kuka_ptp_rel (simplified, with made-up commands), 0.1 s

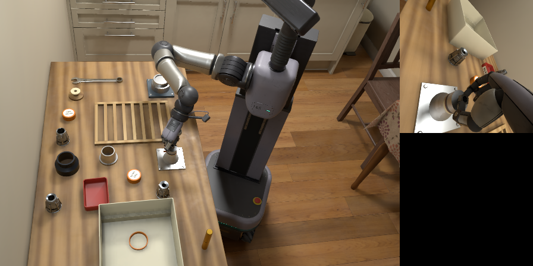R joints 155 88 36 132 68 78 -120, 425 -273 74, -1 1 -100, 97 -25 -1, 6, tips 15 25 91, 15 50 92, 5 37 53, -8 36 47. Torso joints 678. Base. Camera 1262 -54 1164, -65 -10 -75, -30 94 13

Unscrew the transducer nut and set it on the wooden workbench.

PTP_REL {A1 -2.67, A2 0.51, A3 2.80, A4 -1.05, A5 2.63, A6 -1.69, A7 -5.72}
GRIP(0.0)
